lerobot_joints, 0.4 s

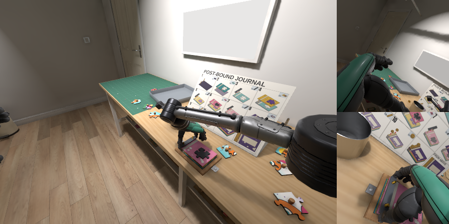R joints 103 3 -99 64 59 -93 109, 638 -6 41, -2 1 -100, 67 -74 -2, 90, tips 16 -1 125, 21 99 125, 4 108 125, -12 106 121, -28 102 104. L joints -10 12 70 140 104 -57 26, 364 393 286, 69 -71 -14, -69 -60 -41, 96, tips 15 12 123, 21 -106 124, 4 -106 125, -13 -107 122, -28 -104 102. Torso joints 151. Base. Head 8 17. Camera 206 13 451, 85 13 -52, 13 -99 -3
{"right_j1.pos": 103.2, "right_j2.pos": 3.4, "right_j3.pos": -99.0, "right_j4.pos": 63.8, "right_j5.pos": 59.3, "right_j6.pos": -93.4, "right_j7.pos": 109.4, "right_grip.pos": 93, "right_thumb_x.pos": 16.0, "right_thumb_y.pos": -0.7, "right_thumb_z.pos": 125.0, "right_index_x.pos": 21.0, "right_index_y.pos": 99.4, "right_index_z.pos": 125.2, "right_middle_x.pos": 3.6, "right_middle_y.pos": 108.3, "right_middle_z.pos": 124.6, "right_ring_x.pos": -12.2, "right_ring_y.pos": 105.7, "right_ring_z.pos": 121.2, "right_little_x.pos": -27.9, "right_little_y.pos": 101.9, "right_little_z.pos": 103.6, "left_j1.pos": -9.9, "left_j2.pos": 12.3, "left_j3.pos": 70.4, "left_j4.pos": 140.5, "left_j5.pos": 104.0, "left_j6.pos": -56.6, "left_j7.pos": 26.3, "left_grip.pos": 100, "left_thumb_x.pos": 15.0, "left_thumb_y.pos": 12.0, "left_thumb_z.pos": 123.1, "left_index_x.pos": 21.1, "left_index_y.pos": -105.6, "left_index_z.pos": 124.2, "left_middle_x.pos": 4.0, "left_middle_y.pos": -106.2, "left_middle_z.pos": 125.3, "left_ring_x.pos": -12.6, "left_ring_y.pos": -106.9, "left_ring_z.pos": 121.5, "left_little_x.pos": -28.1, "left_little_y.pos": -104.4, "left_little_z.pos": 102.2, "t1.pos": 150.8, "forward.pos": 0.0, "left.pos": 0.0, "turn_left.pos": 0.0, "pan.pos": 7.7, "tilt.pos": 16.9}

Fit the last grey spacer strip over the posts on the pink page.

{"right_j1.pos": 103.1, "right_j2.pos": 3.4, "right_j3.pos": -99.1, "right_j4.pos": 63.9, "right_j5.pos": 59.2, "right_j6.pos": -93.3, "right_j7.pos": 109.6, "right_grip.pos": 93, "right_thumb_x.pos": 16.0, "right_thumb_y.pos": -1.8, "right_thumb_z.pos": 125.0, "right_index_x.pos": 21.1, "right_index_y.pos": 100.6, "right_index_z.pos": 125.3, "right_middle_x.pos": 3.6, "right_middle_y.pos": 108.5, "right_middle_z.pos": 124.6, "right_ring_x.pos": -12.2, "right_ring_y.pos": 107.2, "right_ring_z.pos": 121.2, "right_little_x.pos": -27.9, "right_little_y.pos": 103.4, "right_little_z.pos": 103.1, "left_j1.pos": -9.9, "left_j2.pos": 12.3, "left_j3.pos": 70.4, "left_j4.pos": 140.5, "left_j5.pos": 104.0, "left_j6.pos": -56.6, "left_j7.pos": 26.3, "left_grip.pos": 100, "left_thumb_x.pos": 15.0, "left_thumb_y.pos": 11.9, "left_thumb_z.pos": 123.1, "left_index_x.pos": 21.1, "left_index_y.pos": -105.6, "left_index_z.pos": 124.2, "left_middle_x.pos": 4.0, "left_middle_y.pos": -106.2, "left_middle_z.pos": 125.3, "left_ring_x.pos": -12.6, "left_ring_y.pos": -106.9, "left_ring_z.pos": 121.5, "left_little_x.pos": -28.1, "left_little_y.pos": -104.4, "left_little_z.pos": 102.2, "t1.pos": 150.8, "forward.pos": 0.1, "left.pos": 0.0, "turn_left.pos": 0.0, "pan.pos": 7.7, "tilt.pos": 16.9}
